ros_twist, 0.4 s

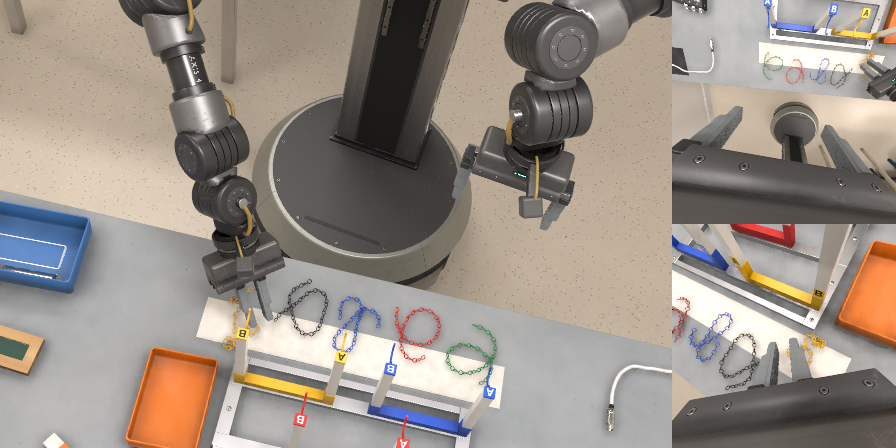R 711 -22 51, 40 45 -80, 74 -68 -1, 16. L 579 256 368, 0 0 -100, 0 -100 0, 110. Camera 1298 159 1422, -50 -8 -86, -33 94 11

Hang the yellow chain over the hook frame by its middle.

right_twist: {linear: {x: -0.001, y: 0.001, z: -0.009}, angular: {x: 0.00, y: 0.00, z: 0.00}}
right_gripper: {position: 0.016}
left_twist: {linear: {x: 0.000, y: 0.000, z: 0.000}, angular: {x: 0.00, y: 0.00, z: 0.00}}
left_gripper: {position: 0.110}
